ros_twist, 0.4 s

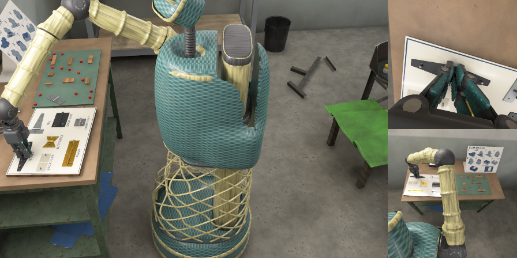R 724 235 38, 0 0 -100, 6 -100 0, 9. Base. Camera -41 1354 1208, 4 -74 -67, -100 -5 0

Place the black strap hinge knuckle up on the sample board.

twist: {linear: {x: -0.001, y: 0.000, z: -0.002}, angular: {x: 0.00, y: -0.01, z: 0.00}}
gripper: {position: 0.019}
cmd_vel: {linear: {x: 0.000, y: 0.000}, angular: {z: 0.000}}
